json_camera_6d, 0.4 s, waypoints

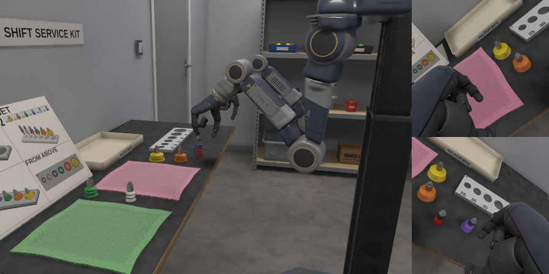R 79 -84 1322, -4 98 20, -96 -9 26, 25, tips 15 19 124, 15 75 126, 6 43 75, -10 40 66, -22 39 60. L -1 -14 1083, 2 93 36, 94 11 -32, 24, tips 15 -20 124, 15 -74 125, 6 -43 74, -10 -40 66, -21 -39 60. Base. Camera 448, 1 -96 -28
{"right": {"position": [0.079, -0.084, 1.322], "rotation": [-0.275, 0.186, -0.943, -0.961, -0.092, 0.262], "gripper": 0.025, "thumb": [0.015, 0.019, 0.124], "index": [0.015, 0.075, 0.126], "middle": [0.006, 0.043, 0.075], "ring": [-0.010, 0.040, 0.066], "little": [-0.022, 0.039, 0.060]}, "left": {"position": [-0.001, -0.014, 1.083], "rotation": [0.338, -0.346, 0.875, 0.941, 0.106, -0.321], "gripper": 0.024, "thumb": [0.015, -0.020, 0.124], "index": [0.015, -0.074, 0.125], "middle": [0.006, -0.043, 0.074], "ring": [-0.010, -0.040, 0.066], "little": [-0.021, -0.039, 0.060]}, "base": [0.000, 0.000, 0.000]}

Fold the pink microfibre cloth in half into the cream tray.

{"right": {"position": [0.078, -0.083, 1.320], "rotation": [-0.275, 0.186, -0.943, -0.961, -0.092, 0.262], "gripper": 0.025, "thumb": [0.015, 0.019, 0.124], "index": [0.015, 0.074, 0.125], "middle": [0.006, 0.043, 0.075], "ring": [-0.010, 0.040, 0.066], "little": [-0.021, 0.039, 0.060]}, "left": {"position": [-0.001, -0.014, 1.082], "rotation": [0.338, -0.346, 0.875, 0.941, 0.107, -0.321], "gripper": 0.024, "thumb": [0.014, -0.020, 0.124], "index": [0.015, -0.075, 0.125], "middle": [0.006, -0.043, 0.075], "ring": [-0.010, -0.040, 0.067], "little": [-0.021, -0.039, 0.060]}, "base": [0.045, 0.101, 0.035]}
